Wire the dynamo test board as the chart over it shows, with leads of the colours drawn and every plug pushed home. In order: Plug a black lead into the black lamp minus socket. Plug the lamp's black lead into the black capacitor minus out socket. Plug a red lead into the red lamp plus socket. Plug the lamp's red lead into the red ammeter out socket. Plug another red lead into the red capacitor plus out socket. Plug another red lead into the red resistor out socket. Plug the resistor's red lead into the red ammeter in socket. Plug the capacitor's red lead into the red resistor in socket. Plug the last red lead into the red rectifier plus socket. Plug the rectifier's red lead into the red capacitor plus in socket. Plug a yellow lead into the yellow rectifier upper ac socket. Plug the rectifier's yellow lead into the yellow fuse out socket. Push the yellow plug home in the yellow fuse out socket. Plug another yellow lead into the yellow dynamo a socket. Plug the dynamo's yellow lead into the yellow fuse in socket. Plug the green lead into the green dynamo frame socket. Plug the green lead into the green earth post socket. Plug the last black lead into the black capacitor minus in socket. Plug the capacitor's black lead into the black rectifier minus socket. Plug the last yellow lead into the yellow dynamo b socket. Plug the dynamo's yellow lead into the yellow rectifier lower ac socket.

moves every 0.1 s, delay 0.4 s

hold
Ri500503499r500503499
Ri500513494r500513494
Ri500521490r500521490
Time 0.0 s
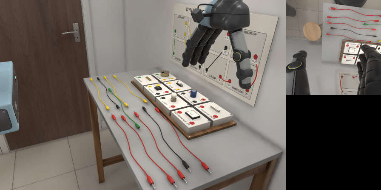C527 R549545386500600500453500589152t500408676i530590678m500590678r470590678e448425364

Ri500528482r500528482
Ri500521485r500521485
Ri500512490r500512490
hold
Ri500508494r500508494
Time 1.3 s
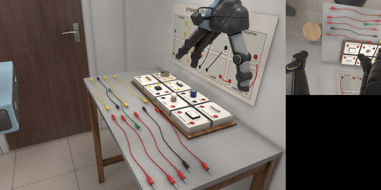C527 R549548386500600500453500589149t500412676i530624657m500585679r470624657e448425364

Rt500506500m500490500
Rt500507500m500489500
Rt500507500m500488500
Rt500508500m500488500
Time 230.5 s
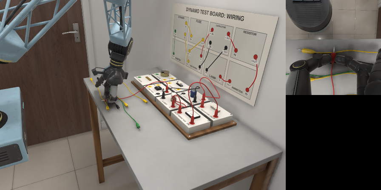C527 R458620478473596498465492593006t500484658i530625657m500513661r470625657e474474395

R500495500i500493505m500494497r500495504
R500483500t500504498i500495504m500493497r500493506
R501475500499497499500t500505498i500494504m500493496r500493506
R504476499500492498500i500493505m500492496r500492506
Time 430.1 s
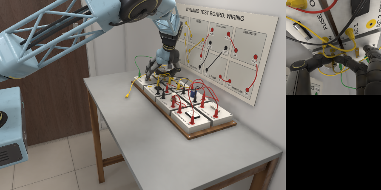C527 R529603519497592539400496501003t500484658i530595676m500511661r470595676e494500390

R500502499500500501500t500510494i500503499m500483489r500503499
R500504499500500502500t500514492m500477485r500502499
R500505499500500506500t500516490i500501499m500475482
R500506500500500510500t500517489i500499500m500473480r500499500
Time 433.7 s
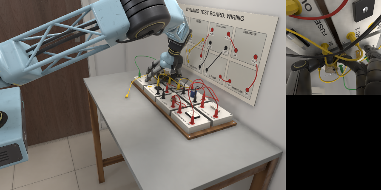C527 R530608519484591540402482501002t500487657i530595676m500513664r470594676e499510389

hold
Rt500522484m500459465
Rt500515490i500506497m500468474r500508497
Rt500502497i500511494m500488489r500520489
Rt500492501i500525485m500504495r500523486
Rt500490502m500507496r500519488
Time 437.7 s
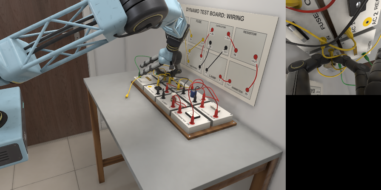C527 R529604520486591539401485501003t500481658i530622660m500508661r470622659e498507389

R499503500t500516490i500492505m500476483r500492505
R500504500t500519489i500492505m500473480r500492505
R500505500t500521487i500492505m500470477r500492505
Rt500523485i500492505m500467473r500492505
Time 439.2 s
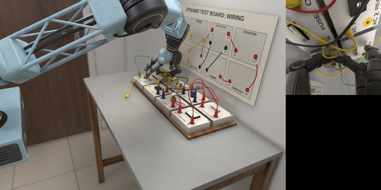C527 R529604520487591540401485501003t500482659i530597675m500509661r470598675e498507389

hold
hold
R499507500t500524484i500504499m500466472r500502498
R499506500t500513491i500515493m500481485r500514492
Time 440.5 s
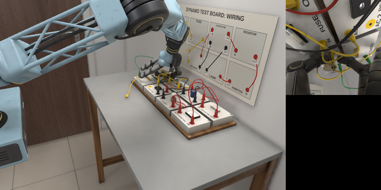C527 R529606520486591539401485501018t500478658i530622660m500520660r470620662e498508389

R500492496
R500485492
R500478492
R500474494
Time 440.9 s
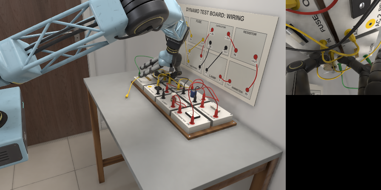C527 R529606520486591539401485501018t500478658i530625657m500520660r470624658e498508389

R500472496
R500472496
R500472496
R500473496
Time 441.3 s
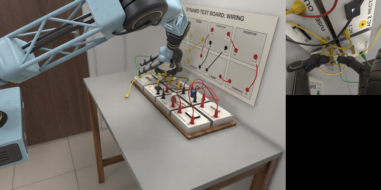C527 R529600517487591540401485501018t500478658i530625657m500520660r470624657e497505387

R500475496
R500480497
R500488499
hold
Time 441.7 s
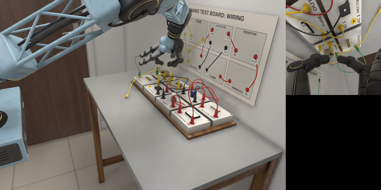C527 R529587516487591540401485501018t500478658i530625657m500520660r470624657e494499384

R500500500
hold
R499499500
R497494499499500500500
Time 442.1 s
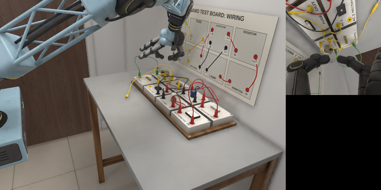C527 R529579514487591539401485501018t500478658i530625657m500520660r470624657e492495382

R492488497497500500500
R477490492491501499500
R462496486485501499500
R448500482479502498500
R441504478475503498500
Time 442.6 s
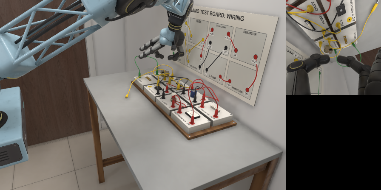C527 R528579514486591539401485501018t500478658i530625657m500520660r470624657e492494383

R440514478475503499500
R444526479476502500500
R452540481479502501500
R459550485482502501500
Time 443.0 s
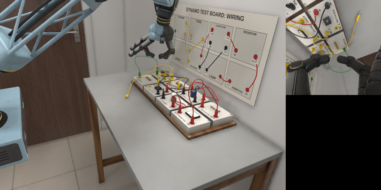C527 R513576508489597521401487506018t500478658i530625657m500520660r470624657e483482388

R471554489487502500500
R484551493493501500500
R493541496497500501500
R498530499
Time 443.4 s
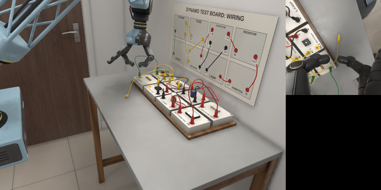C527 R489587499490599488401492513018t500478658i530625657m500520660r470625657e475476401

R499516500500500500500
R499505500
hold
hold
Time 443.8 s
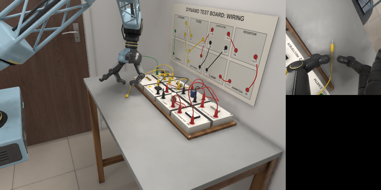C527 R481609495489596476402493516017t500478658i530625657m500520660r470625657e478484412

R499505493
R498511487500501500500
R498513486
R499512490
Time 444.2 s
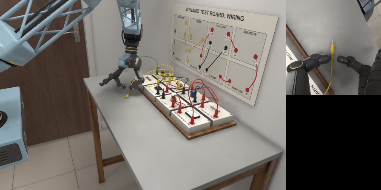C527 R481613495489596476402493516017t500478658i530625657m500520660r470625657e479486413

R499511495
R500510498
R500506500
R499502500
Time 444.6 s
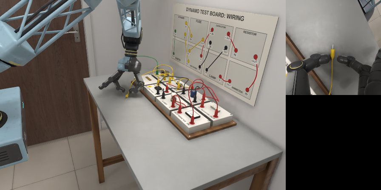C527 R480617491489596476402493517017t500478658i530625657m500520660r470625657e479486411

hold
hold
R500499500t500501501m500498500
R500498500t500504501m500495500
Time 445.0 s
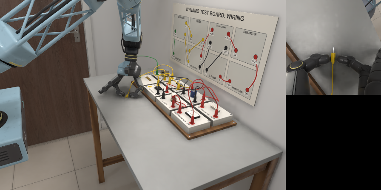C527 R480621490489596476402493517017t500479657i530625657m500520660r470625657e480488412

R500498500t500504500m500495500
Rt500505500m500495500
Rt500504500m500495500
Rt500504500m500495500
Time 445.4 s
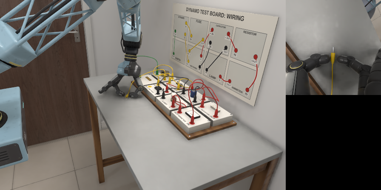C527 R480620490489596476402493517016t500479658i530625657m500519660r470625657e480487412

Rt500504500m500495500
Rt500500499m500497499
Rt500502498i500498502m500495497r500497502
Rt500503497i500496503m500493496r500496504
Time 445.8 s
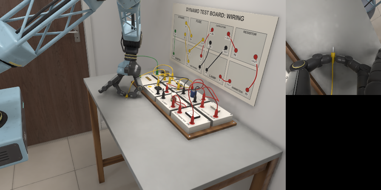C527 R480620490489596476402493517006t500484658i530625657m500513660r470625657e480487412

Rt500504498i500496504r500494505
Ri500496503r500493506
Ri500493505m500493496
Rt500505497i500492506m500492496r500492506
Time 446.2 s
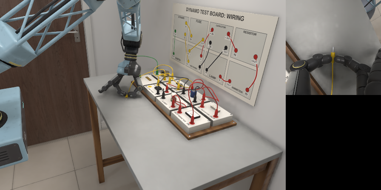C527 R480620490489596476402493517004t500484658i530624658m500512660r470623658e480487412

Ri500492506r500492506
Ri500492505r500492505
R500498500t500506497i500492505m500490495r500492505
R501487499t500507496i500492505m500489494
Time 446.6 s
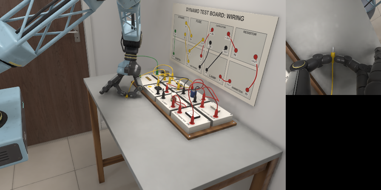C527 R480620490489596476402493517004t500484658i530619662m500511660r470617664e480487412

R501475499t500508496i500492505m500488493r500492505
R500463500500499499500t500506497i500492505m500490495r500493504
R500459501501497499500t500505497i500493504m500492496r500494503
R501466503503491500500t500506497m500491495r500496502
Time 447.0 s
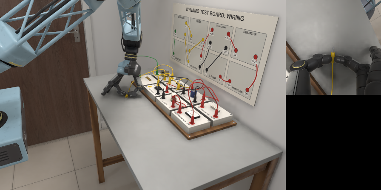C527 R480619490488596476402492517004t500484658i530608669m500511660r470609669e480487411

R503477503506485500500t500507496m500489494r500496502e498491484
R505486505509477501500t500508496m500488493r500496502
R505489506511472501500t500509495i500499500m500486492
R505492508511470503500t500510494m500485491
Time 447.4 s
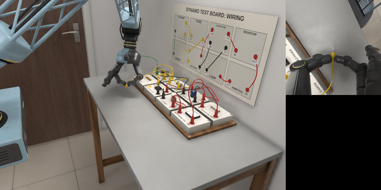C527 R480605490490597477401493515003t500484658i530600674m500511661r470601673e475479407

R506493508511470504500t500511494i500499500m500483490r500498500
R507494508511470506500i500498501
R507494507511469507500r500498500
R507494508510469508500t500511493
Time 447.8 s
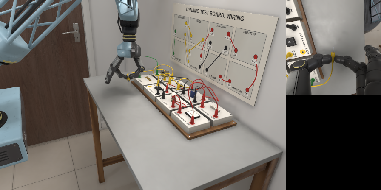C527 R482597493496599488403493476003t500484659i530597676m500511660r470597676e476476399

R507494508509470509500
R507494509508470510500
R507494509506470511500
R507494509504470511500
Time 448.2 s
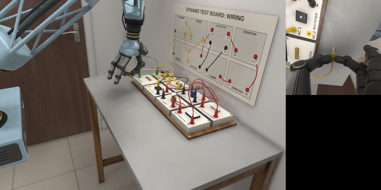C527 R485594496489599500425492434003t500484659i530595676m500511661r470594676e483483389

R507495510503470512500
R506497510502471512500
R505501510501474510500
R503509508500480507500
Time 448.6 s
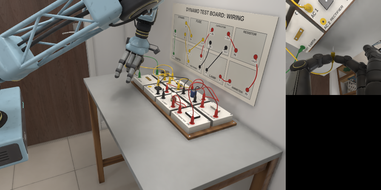C527 R488591500474596502464492407003t500484659i530595676m500511661r470594676e494498385

R502519505499487505500
R502533502499493503500
R500542500
R500538500t500509494i500499500m500485491
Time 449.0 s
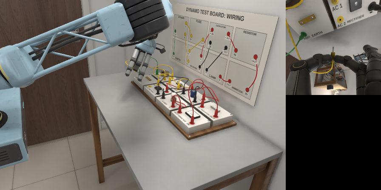C527 R490590504460591491505493400003t500484659i530595677m500511661r470594676e500514394

R500528500t500510494m500484490
R500514500t500511493m500483489
R499505499t500508495m500488493r500500501
Rt500505496m500492495r500499501
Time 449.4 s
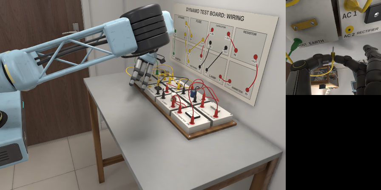C527 R491603505457589486515492401003t500484659i530595677m500511661r470594676e502524401

Rr500500501
hold
R501499500t500505497
R505496501
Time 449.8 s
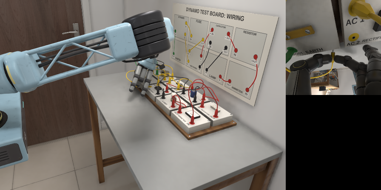C527 R490611505458590486515492401003t500484659i530594677m500511661r470595676e503528401

R509493502
R509491502501500498500
R508490502501500497500
R508491501500500497500e499497500
R509492501500500497500e499497501
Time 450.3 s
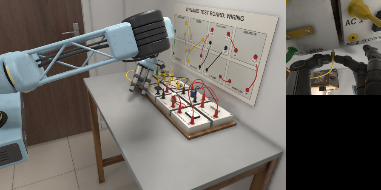C527 R491610505458590486515492401003t500484658i530594677m500511661r470594677e502528401

R510494501500500496500
R509495502501500496500
R507498502
R506499501500499499500
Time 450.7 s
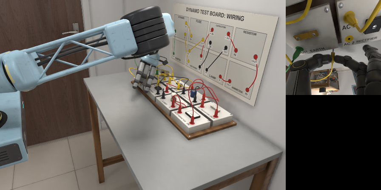C527 R495606506461591487514492401003t500484658i530594677m500511660r470594677e502526401

R503497500500499499500
R500494500500500499500
R500485499
R500475500
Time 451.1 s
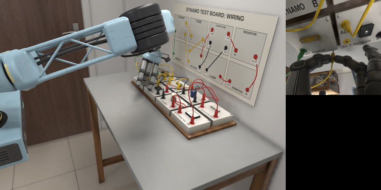C527 R499604506465593488514493401003t500484659i530594677m500511660r470594677e501524402

R499460500
R500451500
R502454498500502500500
R505465496501506500500t500506496i500501500m500490495r500501499
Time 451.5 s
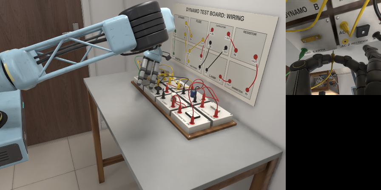C527 R500601506466593488514492401003t500484659i530594677m500511660r470594677e501522402

R513483489502513500500t500507496m500489494
R520499483503520501500t500505497m500492496r500500499
R524512480504523501500t500507496m500490494
R522521482504522500500t500508496m500488494
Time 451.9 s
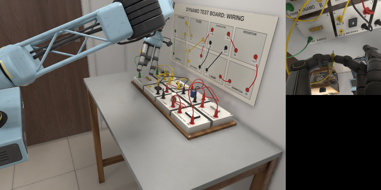C527 R500583506466593488513493401003t500484659i530594677m500511660r470594677e498513401

R514534488503515500500t500509495m500487492
R506542495502507500500t500510494m500485491
R501539499t500509495i500499500m500487492
R500527499t500509494m500485491
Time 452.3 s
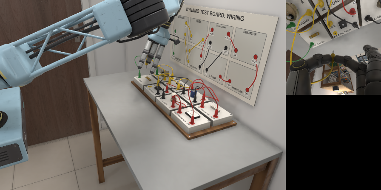C527 R508580500464593501487497401003t500484659i530595676m500511660r470594676e499510388

R500514499t500510494m500484490
Rt500508495m500488493r500499501
Rt500505497m500491496
Rm500491495
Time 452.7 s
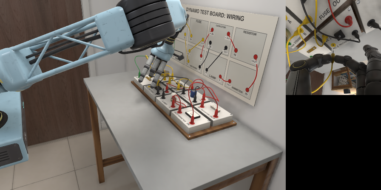C527 R511594498465593509473499404003t500484659i530595677m500511661r470594676e502516381

R500500500
Rr500501500
Rt500506496i500501499m500490494r500502499
R500503500t500509495i500502499m500487492
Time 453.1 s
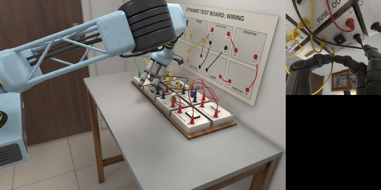C527 R512600497465593509473500404003t500484659i530594677m500511661r470594677e503518381

R499506501501500500500i500501500m500486492
R498507501
R497506500501500500500
R498505500
R499504500
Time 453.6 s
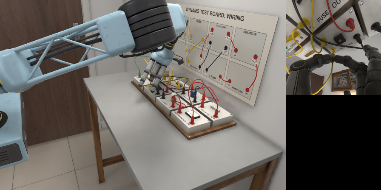C527 R512600497465593509473500404003t500484659i530594676m500511661r470595676e503518381

R500504500499500500500
R500504500497500501500
R500505501492500502500t500510494m500484490r500499500
R501505501488500503500t500512493m500482488
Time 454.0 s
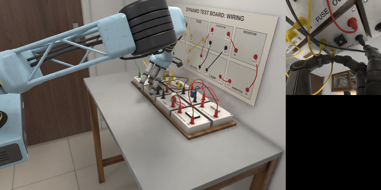C527 R511603498465593511473501404003t500484659i530595676m500511661r470595676e503519380

R500506501490500503500t500514492m500479487
R500505500494500502500t500515491m500477484
R500503499t500517490m500474482
Rt500518488m500472479
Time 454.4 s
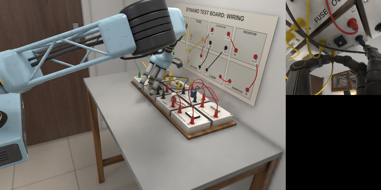C527 R511604498464593506473495404003t500484659i530595676m500511661r470595676e503520384

hold
hold
hold
hold
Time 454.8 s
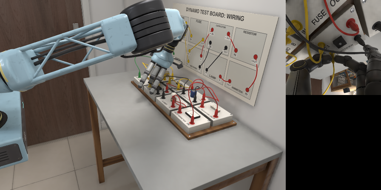C527 R511605498461592497473485405003t500485659i530595676m500511661r470594676e503521391

hold
R500502499t500523483m500465471
R500503499t500524482m500464469
R500504499m500463469
hold
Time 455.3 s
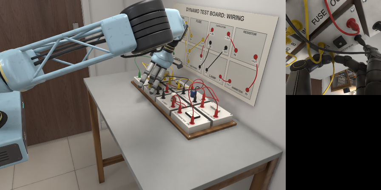C527 R511605498461592497473485405003t500485659i530595676m500511661r470594676e503521391

hold
R499504499
hold
hold
hold
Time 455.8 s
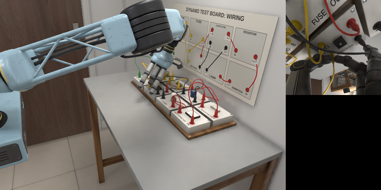C527 R511606498461592497473485405003t500485659i530595676m500512661r470594676e503522391

R500506500
R500509500
R500511500
R500513500
R500510500
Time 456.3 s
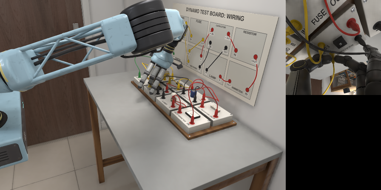C527 R511606498461592497473485405003t500485659i530595676m500512661r470594676e503522391

R500511500
hold
hold
hold
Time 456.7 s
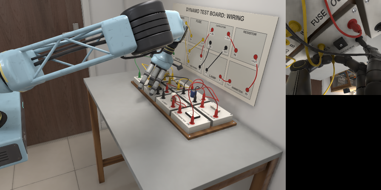C527 R511607498461592497473485405003t500485658i530595676m500512661r470594676e503522392

R500509500t500522485i500503499m500465473r500503499
R500507500t500511492i500514492m500480486r500515493
R500505500t500498498i500522487m500499496r500521488
R500504500t500493500i500520488m500507499r500521487
Rt500492500i500516489m500508500r500516489
Ri500510492m500509501r500512490
Rt500497501i500505495m500504501r500507494
Ri500505496m500501500
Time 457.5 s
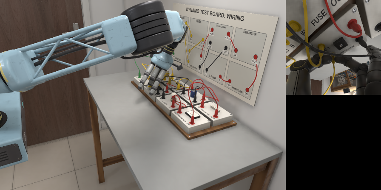C527 R511607498461592497473485405004t500485658i530602673m500512660r470602673e503522392

R501498500
R505490498
R509481497
R509471497
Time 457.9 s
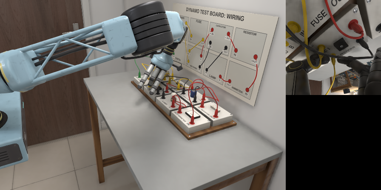C527 R511608498461592496473485405019t500478658i530622659m500521660r470623658e503523392

R507465499
R505462499
R506462498
R506462498
